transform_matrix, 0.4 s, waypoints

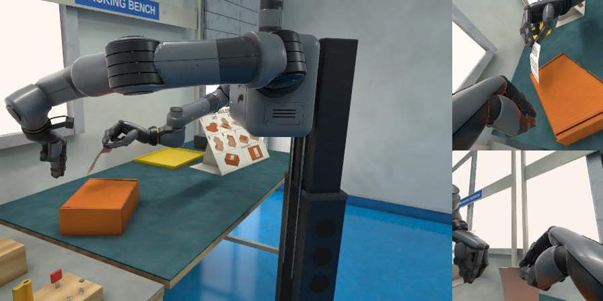R 500 -183 1040, 74 50 -46, 66 -39 64, 0, tips 17 40 122, 24 51 124, 6 50 123, -14 43 56. L 610 -35 997, -1 0 -100, 2 100 0, 0, tips 17 -40 123, 24 -52 125, 6 -50 124, -13 -41 61. Base. Camera 320 924 1299, -17 -95 -24, -99 17 4
right matrix: -0.143 0.661 0.737 0.500 0.775 -0.388 0.499 -0.183 0.616 0.642 -0.457 1.040; gripper: 0.000; thumb: 0.017 0.040 0.122; index: 0.024 0.051 0.124; middle: 0.006 0.050 0.123; ring: -0.014 0.043 0.056
left matrix: -1.000 0.021 -0.010 0.610 0.021 1.000 -0.003 -0.035 0.010 -0.003 -1.000 0.997; gripper: 0.000; thumb: 0.017 -0.040 0.123; index: 0.024 -0.052 0.125; middle: 0.006 -0.050 0.124; ring: -0.013 -0.041 0.061
base: 0.000 0.000 0.000

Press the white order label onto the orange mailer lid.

right matrix: -0.112 0.659 0.743 0.496 0.782 -0.403 0.475 -0.157 0.613 0.635 -0.471 0.992; thumb: 0.018 0.048 0.119; index: 0.024 0.045 0.122; middle: 0.006 0.048 0.122; ring: -0.013 0.043 0.056
left matrix: -1.000 0.021 -0.011 0.610 0.021 1.000 -0.004 -0.035 0.011 -0.004 -1.000 0.997; thumb: 0.018 -0.044 0.122; index: 0.024 -0.049 0.124; middle: 0.006 -0.049 0.124; ring: -0.013 -0.041 0.062
